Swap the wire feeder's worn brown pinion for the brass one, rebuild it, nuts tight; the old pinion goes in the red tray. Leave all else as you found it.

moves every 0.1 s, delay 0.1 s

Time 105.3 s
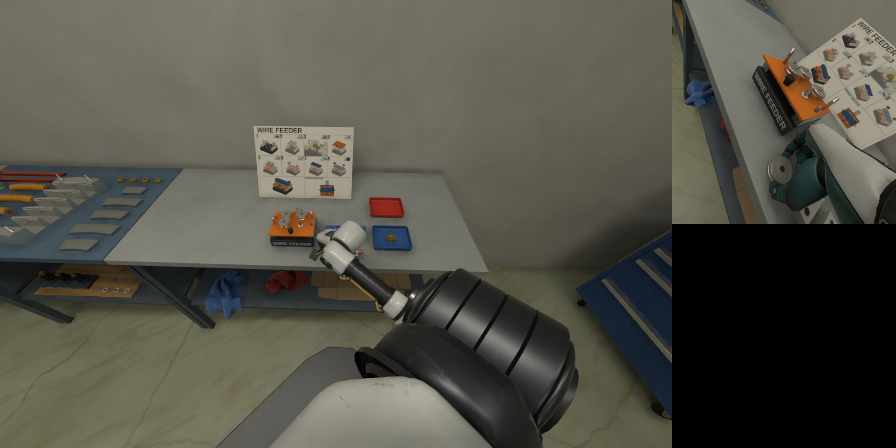C547 R491665366500600500445500583020t515523624i515571625m507544563r490543556l478542551e556628285 E457547

R499498499t500511498i501490498
R499497499t500504500i501497500
R499496500t500499500i500501500
R499495500t500497500i500503500
R499490499
R499482500
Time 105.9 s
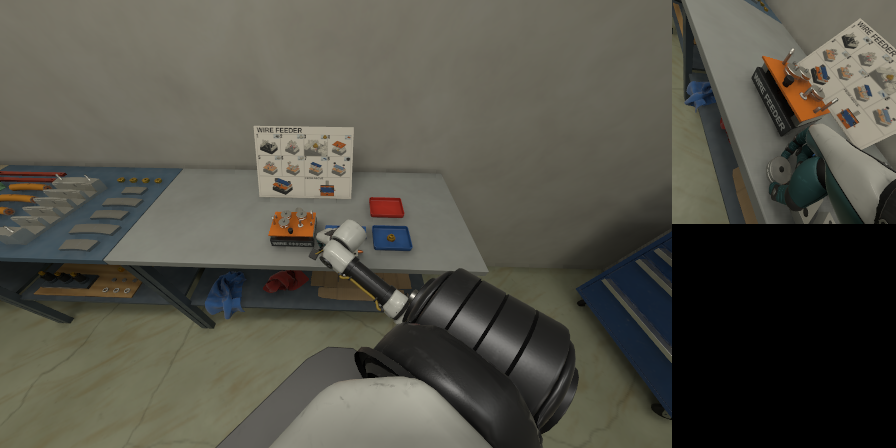C547 R491664366500600500445500583023t515521625i515573625m507544563r490543556l478542551e556628285 E457547

R495469505500499500500t500498500m500499504r500499502l500499501
R489458513500496500500i500501500m500499507r500498506l501498505
R480452526500492500500m500499507r500499505l500499504
R473452537499489499500m500500506r500499503l501498504
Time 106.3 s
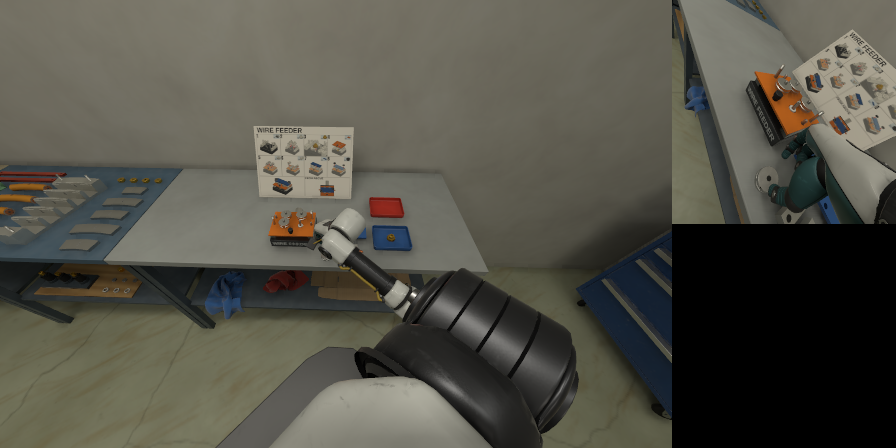C547 R489653369500600501443499582026t514518624i515575625m507543567r490542558l478540552e556626292 E457547

R467462545499486499500m500500504r500500502l500499504
R465474547500485500500m500500503r500500502l501500504
R466486543501486501500r500500502
R472494536501489500500r500500502
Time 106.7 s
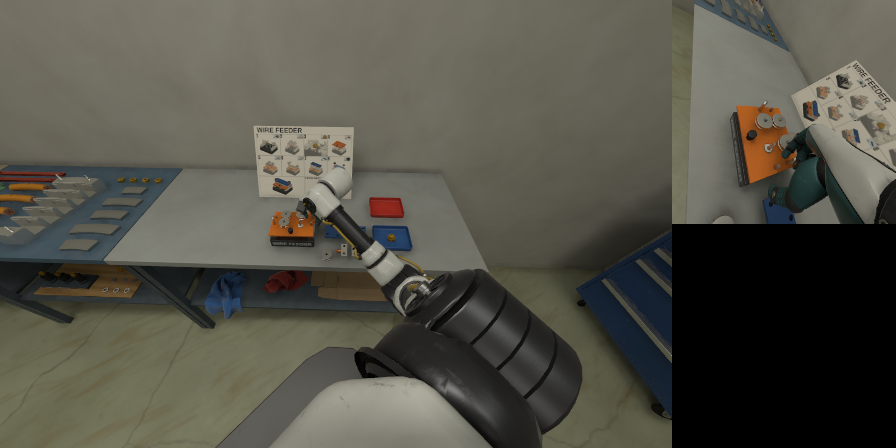C547 R477637386500600499428501570026t514518624i515575625m507543573r490541563l479539558e538620311 E457547

R480498525501492500500r500500502l500500501
R488499516501495500500
R495499507r500499501
Rr500499501
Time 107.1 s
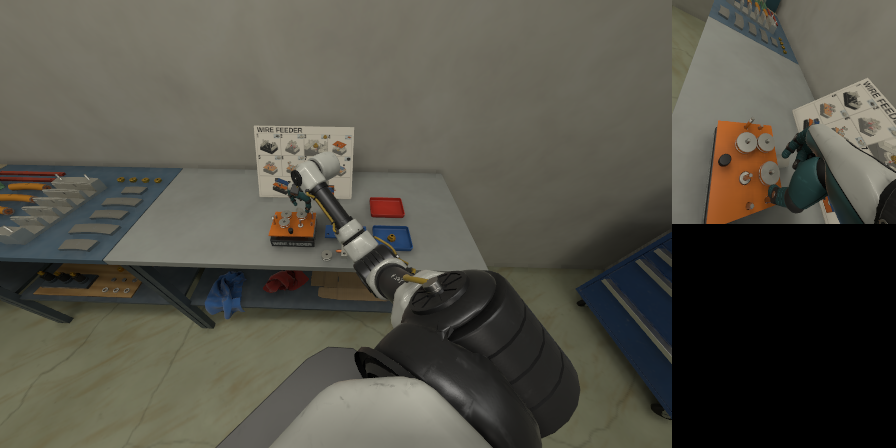C547 R468636398500600499420501560026t514518624i515575625m507543574r490541565l479539560e525614319 E457547

hold
hold
hold
R500505498
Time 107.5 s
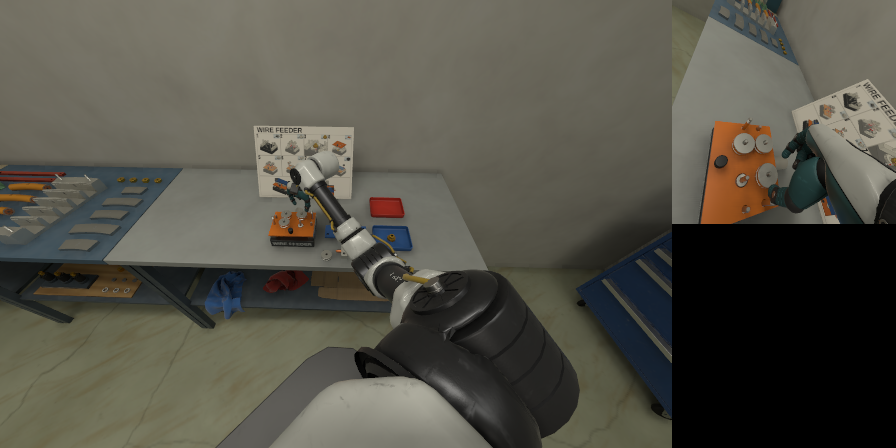C547 R468636399500600500420500560026t514518624i515575625m507543574r490540566l479539560e524614319 E457547

R500512498
R500519498
R500521499
R500518499
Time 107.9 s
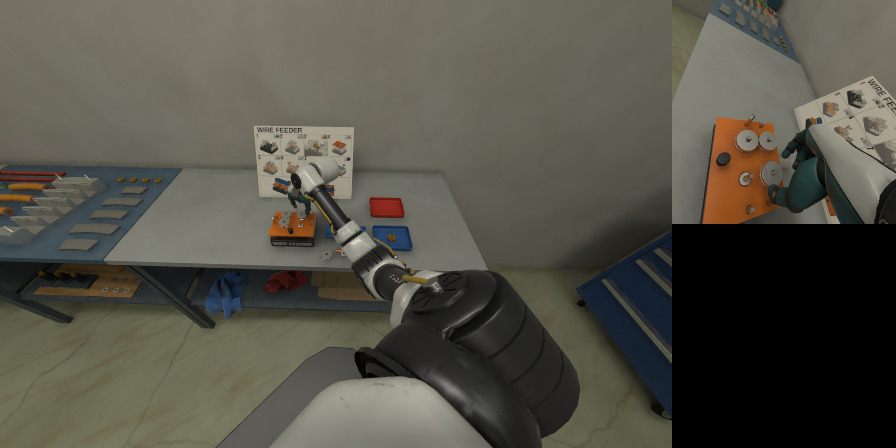C547 R468641399500600500420500560026t514518624i515575625m507543574r490540566l479539560e524615318 E457547

R500512498
R500504498
hold
R500498499
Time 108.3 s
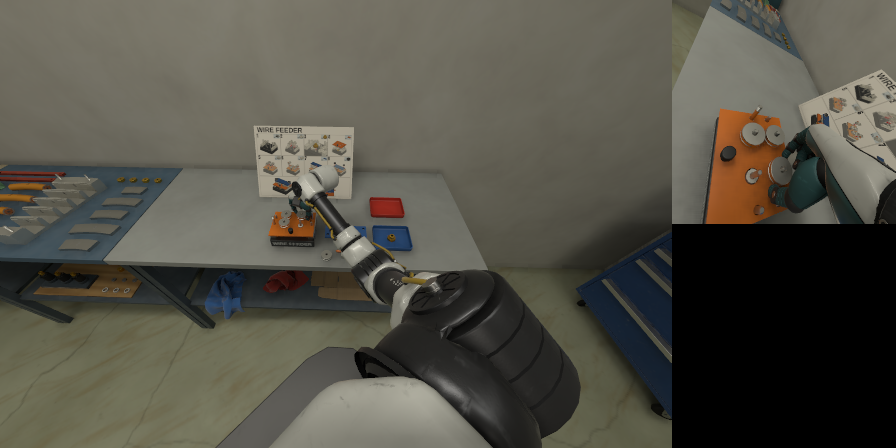C547 R468647398500600500420500560026t514518624i515575625m507543574r490540566l479539560e524616316 E457547

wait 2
Rt500505500i500496500
hold
Rt500505500i500496500
Rt501500500i501500500
